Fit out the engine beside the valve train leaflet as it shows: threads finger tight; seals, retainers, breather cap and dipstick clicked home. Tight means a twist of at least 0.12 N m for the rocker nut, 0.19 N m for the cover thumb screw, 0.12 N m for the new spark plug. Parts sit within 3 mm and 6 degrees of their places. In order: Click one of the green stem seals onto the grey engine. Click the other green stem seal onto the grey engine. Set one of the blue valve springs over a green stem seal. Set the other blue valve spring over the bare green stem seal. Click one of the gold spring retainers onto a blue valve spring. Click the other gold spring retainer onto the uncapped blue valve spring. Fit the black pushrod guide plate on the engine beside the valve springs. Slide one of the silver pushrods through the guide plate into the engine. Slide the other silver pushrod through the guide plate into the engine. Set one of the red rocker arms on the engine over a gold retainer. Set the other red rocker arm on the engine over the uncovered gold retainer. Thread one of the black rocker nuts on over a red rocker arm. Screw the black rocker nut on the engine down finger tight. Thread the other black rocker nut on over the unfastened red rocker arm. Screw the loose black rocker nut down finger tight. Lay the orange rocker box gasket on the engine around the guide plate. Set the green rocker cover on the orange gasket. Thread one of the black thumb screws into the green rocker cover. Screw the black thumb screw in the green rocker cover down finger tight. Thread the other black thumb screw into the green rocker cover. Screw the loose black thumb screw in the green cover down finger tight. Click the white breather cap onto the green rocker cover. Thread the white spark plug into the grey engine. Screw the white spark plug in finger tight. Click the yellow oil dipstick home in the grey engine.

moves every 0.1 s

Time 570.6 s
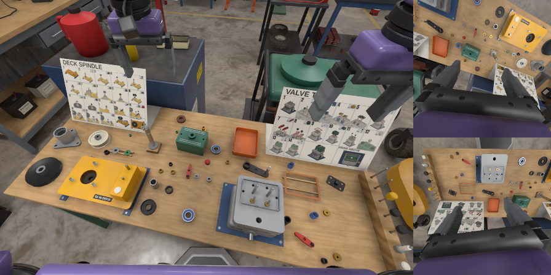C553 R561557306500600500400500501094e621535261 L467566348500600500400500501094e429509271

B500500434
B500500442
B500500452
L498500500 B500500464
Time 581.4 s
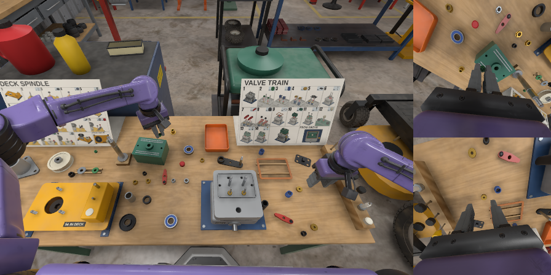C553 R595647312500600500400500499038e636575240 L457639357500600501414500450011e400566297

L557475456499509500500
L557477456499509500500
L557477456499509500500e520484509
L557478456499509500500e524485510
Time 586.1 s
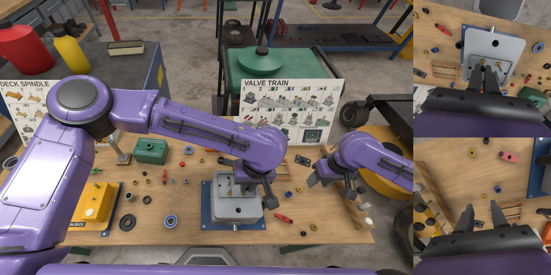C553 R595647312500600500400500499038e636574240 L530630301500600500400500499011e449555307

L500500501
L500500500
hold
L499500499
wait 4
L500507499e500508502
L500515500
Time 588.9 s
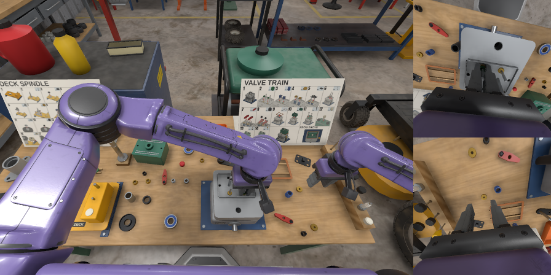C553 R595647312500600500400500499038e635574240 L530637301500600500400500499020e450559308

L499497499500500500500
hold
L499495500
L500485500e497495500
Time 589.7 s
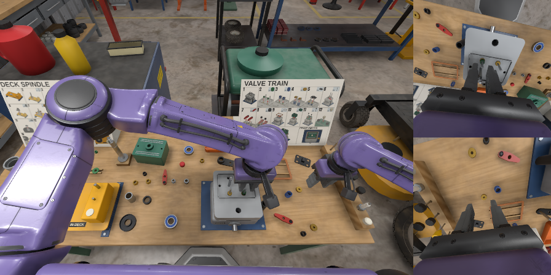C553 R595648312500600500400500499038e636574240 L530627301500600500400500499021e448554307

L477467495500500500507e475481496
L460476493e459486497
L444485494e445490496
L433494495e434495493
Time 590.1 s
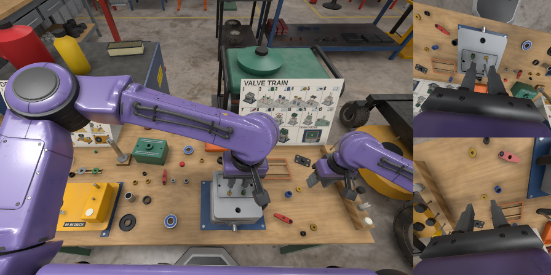C553 R595647312499600500400499499038e635574240 L520618300500600501400500499028e437548306

L427501499e429502489
L425506502e426508484
L425510506e425512478
L425512509e426516472
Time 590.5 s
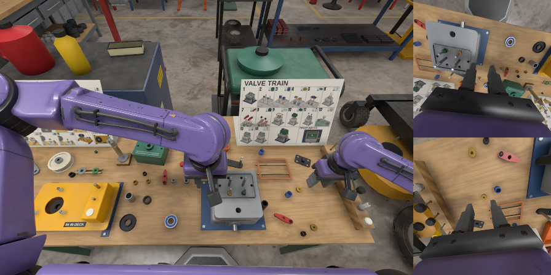C553 R595647312500600500400500499038e636574240 L498618300501600501400501499028e414550302

L425513513e430520466
L426514515e432521460
L426515517e438523455
L427516519e443524451
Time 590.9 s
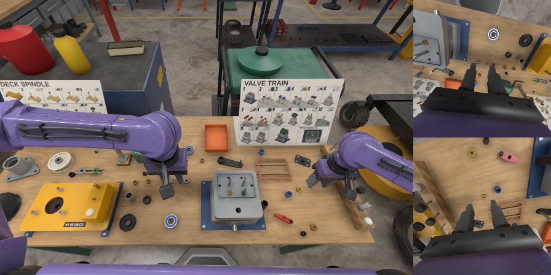C553 R595647312500600500400500499038e636574240 L475622304501600501400501499028e392556290

L428517521e450525449
L428517523e457524448
L429518524e465522450
L429518525e471520452
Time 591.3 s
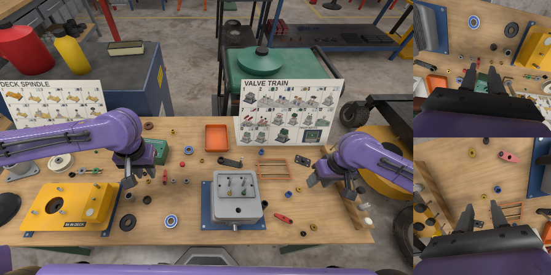C553 R595647312500600500400500499038e636574240 L453627311501600500400501499028e378564274

L429518526
L430519527
L430519529
L431519531
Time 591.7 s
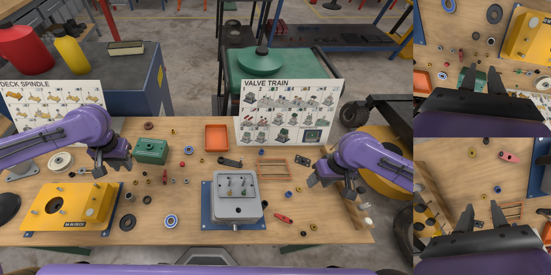C553 R595647312500600500400500499038e636574240 L431632320501600500400501499028e371568261

L432520532
L433520534
L434521535
L435521537
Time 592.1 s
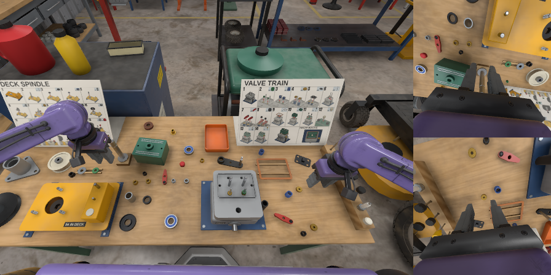C553 R595647312500600500400500499038e636574240 L411639330501600500400501499028e370570258

L437522539
L440523542e507504522
Re500501500 L443525544e511506529
L446528547e517509536
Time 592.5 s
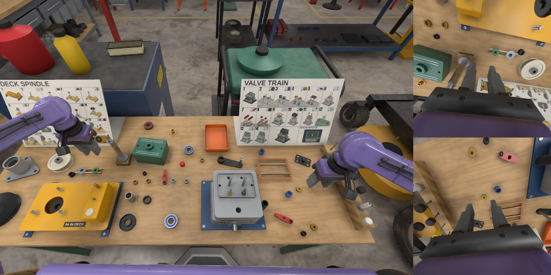C553 R595647312500600500400500499038e636574240 L392645342501600499400501499028e372570263

L451532547
L457539546
L466544539
L477545529
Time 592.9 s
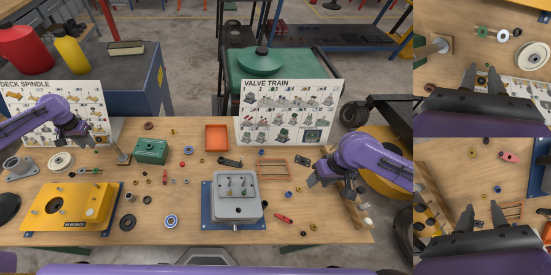C553 R595647312500600500400500499038e636574240 L378657356501600499400501499028e379575277

L487539518
L494529509
L498519504
L499512501
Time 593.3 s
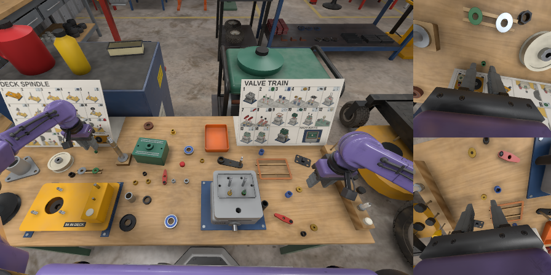C553 R595647312500600500400500499038e636574240 L374667360501600500400501499028e385580284

hold
hold
hold
hold
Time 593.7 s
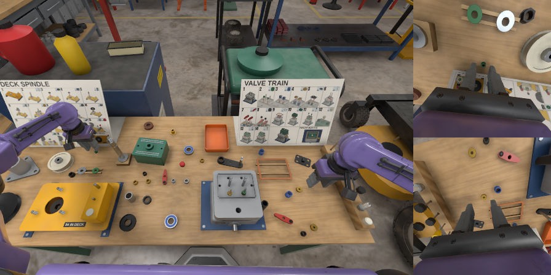C553 R595647312500600500400500499038e636574240 L374668361500600500400500499028e385581284

hold
L498507502
L497513503
L497519504
L498520503
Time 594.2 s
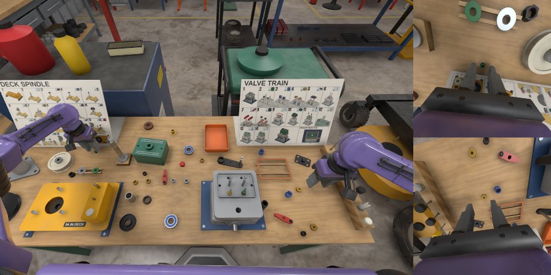C553 R595647312500600500400500499038e636574240 L374672361500600500400500499028e387583286

L499517501
L500512501
hold
hold
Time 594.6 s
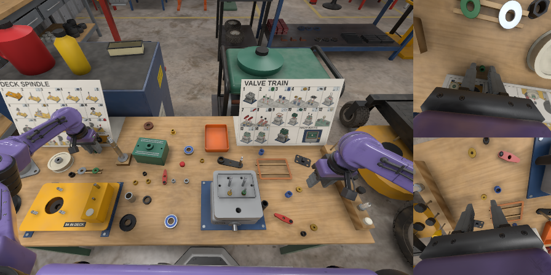C553 R595647312500600500400500499038e636574240 L373676362500600500400500499028e389585287

hold
L500500500500500500472
hold
hold
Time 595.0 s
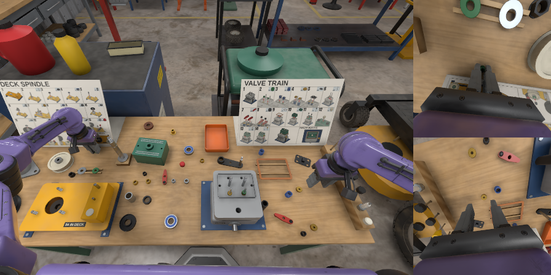C553 R595647312500600500400500499038e636574240 L373676362500600500400500499011e389585288

hold
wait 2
L500489500e495497496
L501477499
L505460494
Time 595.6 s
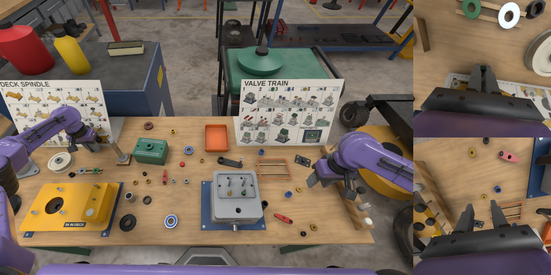C553 R595648312500600500400500499038e636574240 L374673362500600500400500499011e388585286

L512447488
L523443478
L533445469
L541451462e473480458
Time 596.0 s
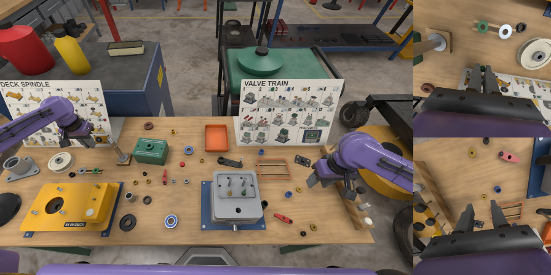C553 R595648312500600500400500499038e636574241 L380656355500600501400500499011e379575277

L547458457
L550463455
L553468454
L555472454
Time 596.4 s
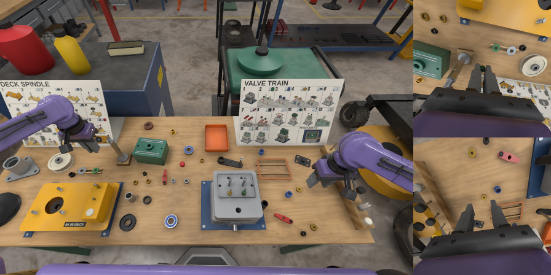C553 R595647312500600500400500499038e636574240 L396644342500600501400500499011e372571264

L557475453
L559477454
L560478455
L561478457
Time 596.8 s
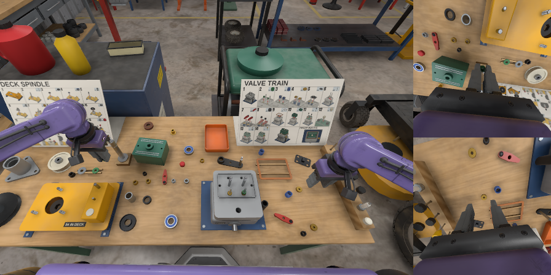C553 R595647312500600500400500499038e636574241 L414636328500600501400500499011e370569258

L563479459
L564480462
L566481464e509491523
L567482467e512490531
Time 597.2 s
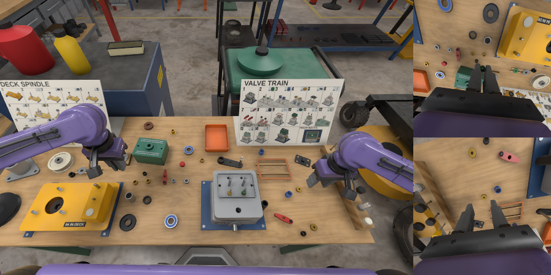C553 R595647312500600500400500499038e636574241 L434630317500600501400500499011e371567260

L569483470
L571484473
L573486476
L574486479e542475556
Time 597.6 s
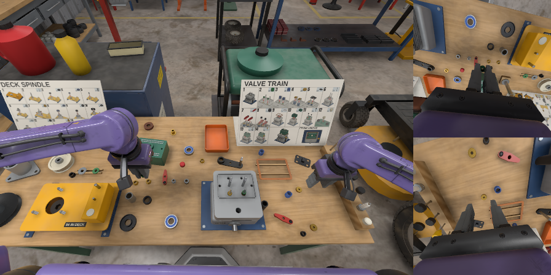C553 R595648312500600500400500499038e636574241 L456625309500600501400500499011e378562274

L575487481e550475556
L575488484e558477554
L576489486e565480551
L577490488e569482546
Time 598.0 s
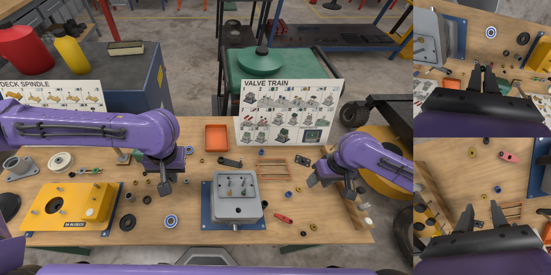C553 R595647312500600500400500499038e636574240 L479621305499600500400499499011e394554291

L577491490e573483539
L578493491e576485532
L577496492e576491526
L575501493e574497520
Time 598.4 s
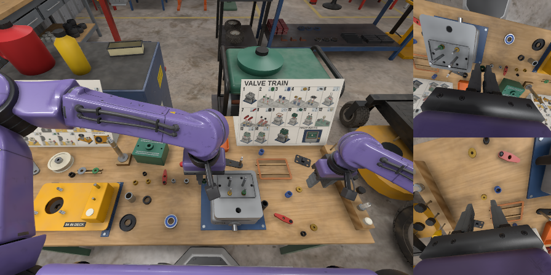C553 R595647312500600500400500499038e635574240 L502619302499600500400499499011e417549303

L568507494e568503515
L552515495e553508510
L535520497e535512507
L518521498e519513505
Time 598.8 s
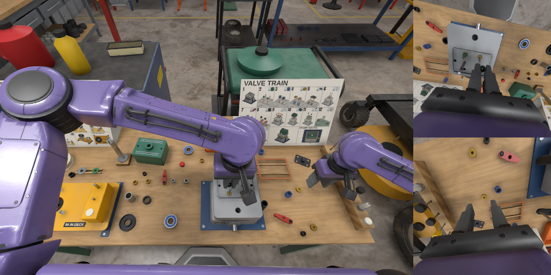C553 R595648312500600500400500499038e635574240 L518623301499600500400499499011e435550307

L508518499
L503512499
L501508500
hold
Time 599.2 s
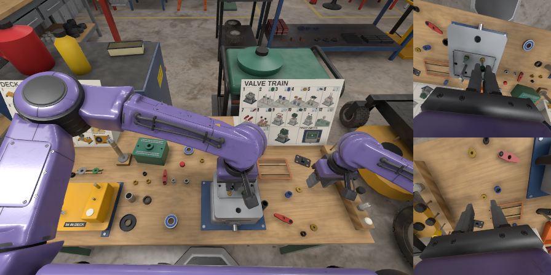C553 R595648312500600500400500499038e636574240 L519627301500600500400500499011e438553308

hold
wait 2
L499501499
L499502499
L500503499
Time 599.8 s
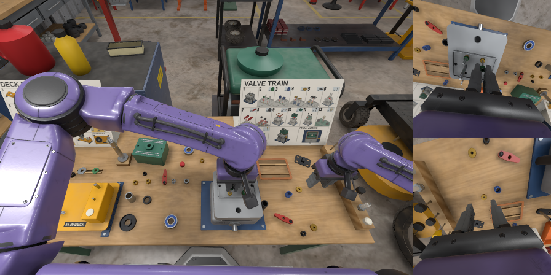C553 R595648312500600500400500499038e636574240 L519628301500600500400500499011e438553308

L500505500
L500505500
L500506500
hold
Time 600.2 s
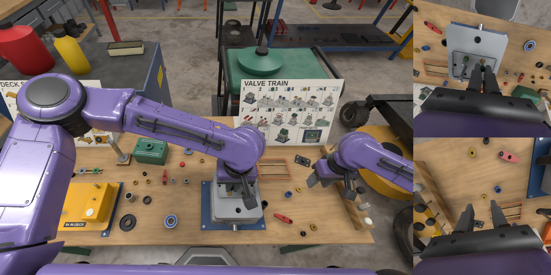C553 R595648312500600500400500499038e636574240 L519629301500600500400500499011e438554308

hold
hold
L499503501
hold
hold
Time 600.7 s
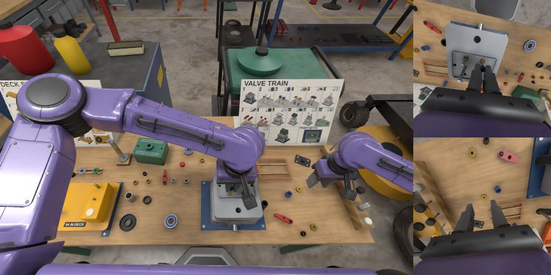C553 R595648312500600500400500499038e636574241 L519630301500600500400500499011e438554308

L499502500
L499500499
L499499498
L500499498
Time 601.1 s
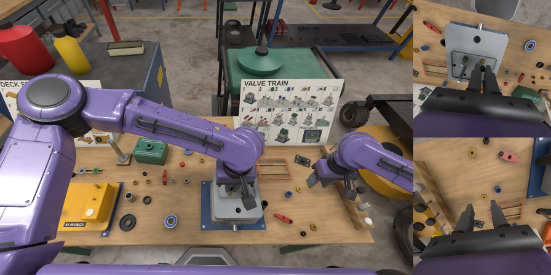C553 R595648312500600500400500499038e635574240 L519630301500600500400500499011e438554308

hold
L501500498
L501500499
hold
L501500500
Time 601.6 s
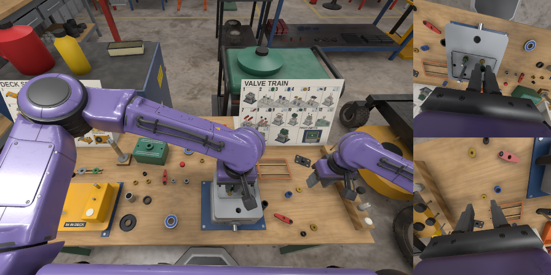C553 R595648312500600500400500499038e636574240 L519630301500600500400500499011e438554308

hold
L500500500
hold
hold
L500500499
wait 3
L500508499e500509502
L500516499
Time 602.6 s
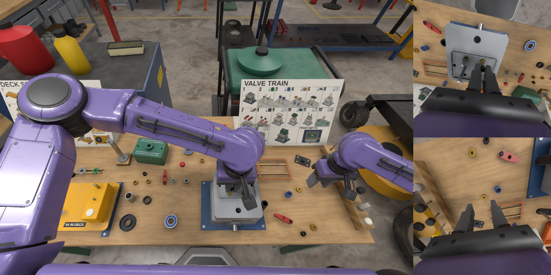C553 R595648312500600500400500499038e636574240 L519630301500600500400500499011e438554308

L500522499
L500523499
L500520499
L500515499
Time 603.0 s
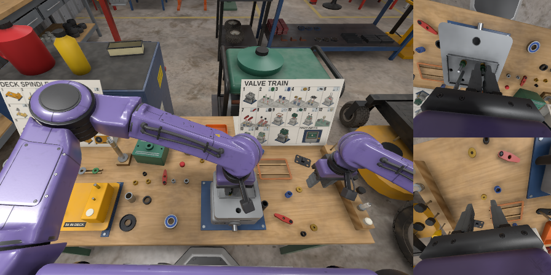C553 R595648312500600500400500499038e636574240 L519637301500600500400500499011e439558309

L500511499
L500511499
hold
hold
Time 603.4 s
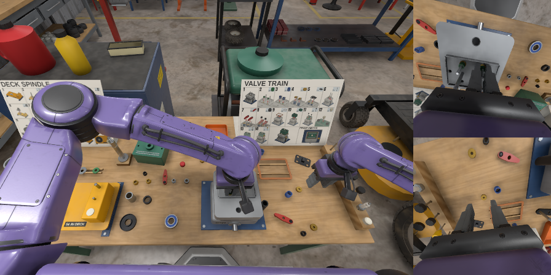C553 R595648312500600500400500499038e636574241 L519638302501600501400501499011e440559309

L500506499e500507501
L500502499
L500499499
L500496499
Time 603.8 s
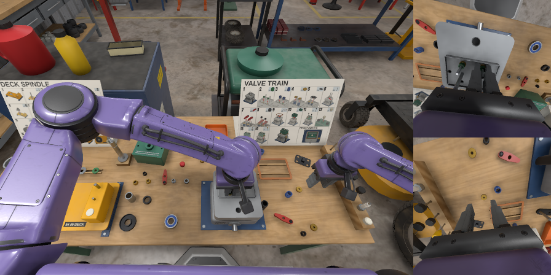C553 R595648312500600500400500499038e636574240 L519638301500600500400500499011e439559309

hold
hold
hold
hold
L500496499500500500510
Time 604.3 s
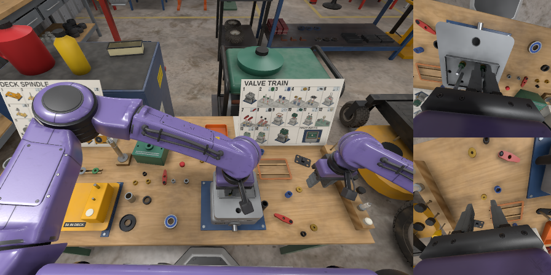C553 R595647312500600500400500499038e635574240 L519638301500600500400500499011e439559309

hold
hold
hold
R496503500 L499495501
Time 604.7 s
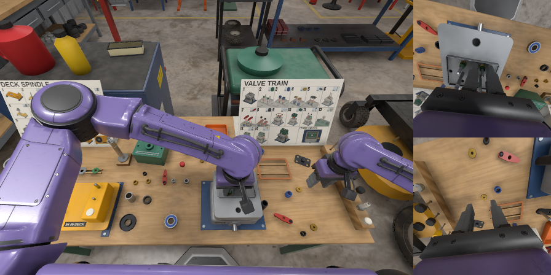C553 R595648312500600500400500499038e636574241 L519637301500600500400500499021e439559309

R490509500 L499485501
R480518500 L500472500e496485497
R470527500 L500460500e495479495
R466532499 L497457501e492478494
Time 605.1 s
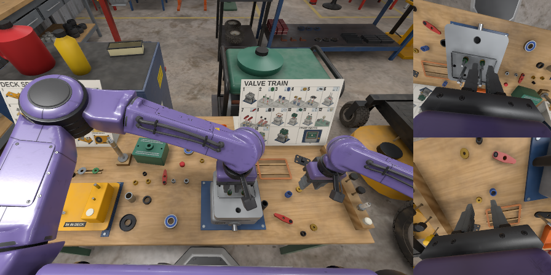C553 R589653312500600500400500499038e635572246 L519628301500600500400500499021e438555308

R470534500500499500500 L492459504e489478493
R478530500 L480469509499500500507e477485494
R488524500 L466481515e464493494
R494516500 L453494522500499500500e452502493
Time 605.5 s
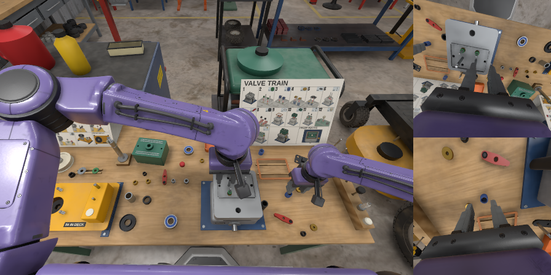C553 R582662312500600500400500498038e633570256 L513619304500600500400500499028e431549306

R498509500 L443506526500498501500e444510491
R499505500 L437515529e442516488
L435522530500498501500e443520485
R500501500 L436527529e444523482
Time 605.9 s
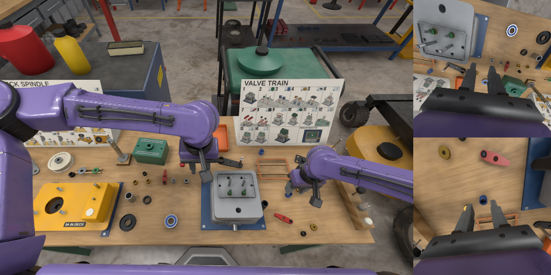C553 R582664312500600500400500498038e633570257 L494623313500600500400500497028e414553303

L438532528500498500500e449527480
L439536528e453527478
L440539527500498501500e458526477
L441540527e462526476
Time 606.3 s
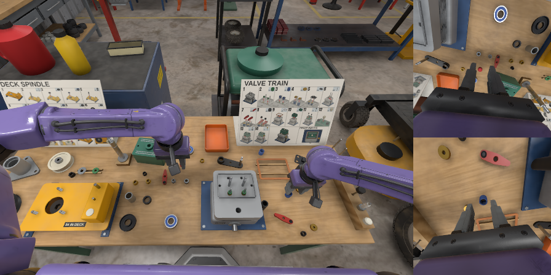C553 R582664312500600500400500498038e633570257 L475634322501600500400501495028e398562296

L444540525500498501500e468525477
L451537522
L461530517
L474521512
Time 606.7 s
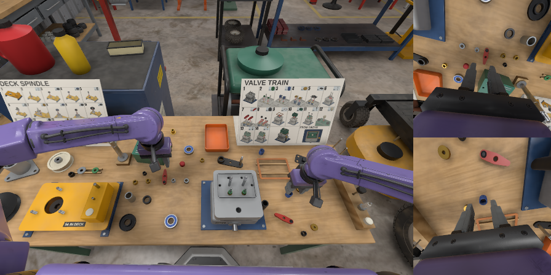C553 R582663312500600500400500498038e633570257 L460645328500600499400500494028e390568289

L485511507
hold
hold
hold
hold
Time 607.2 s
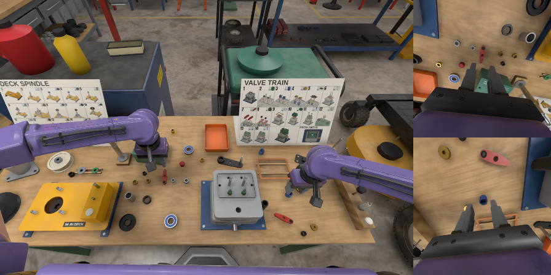C553 R582664312500600500400500498038e633570257 L457647330500600500400500493028e388569288

R499508500
R498516500
R498524499
R498525500
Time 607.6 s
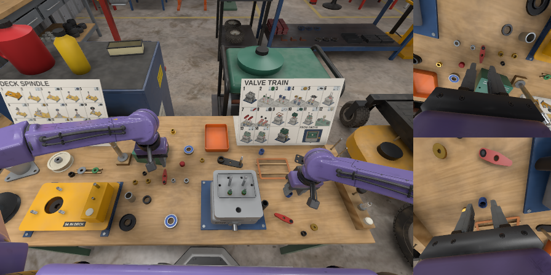C553 R581668312500600500400500498038e632570260 L457647330500600500400500493028e388569288

R499521500
R500514500
R500507500
hold
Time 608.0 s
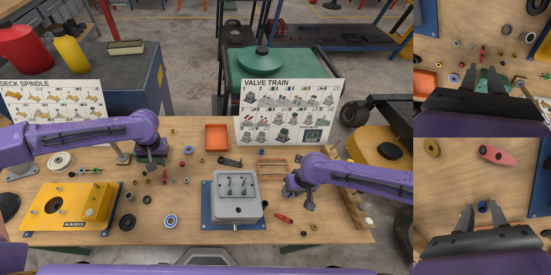C553 R581673312500600500400500498038e631571263 L457647330500600500400500493028e388569288

hold
R500500500500500500462
hold
R500500500
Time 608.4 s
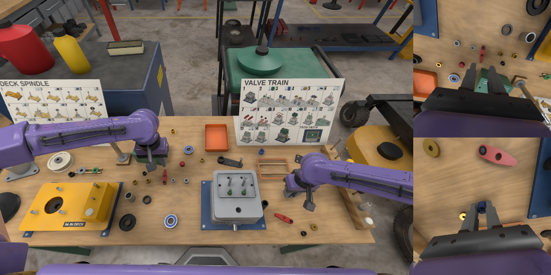C553 R581673312500600500400500498021e631571263 L457647330500600500400500493028e388569288

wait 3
R499490499
R497479499
R491463498
R484451497
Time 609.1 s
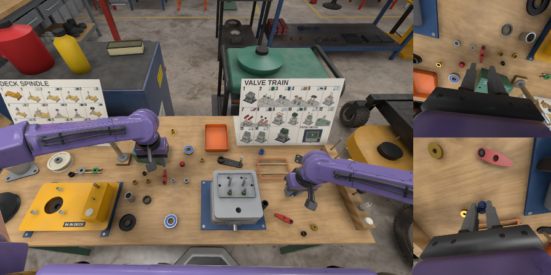C553 R580668311500600500400500498021e631570260 L457647330500600500400500493028e388569288

R476443496e503492491
R470440495
R465439493
R462440493
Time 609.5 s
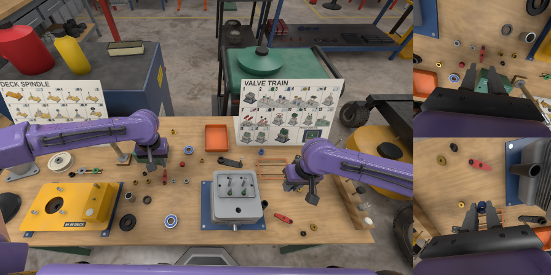C553 R572651310500600500400500499021e632567258 L457647330500600500400500493028e388569288

R460441492
R458443492
R455445491
R451448491e478464531
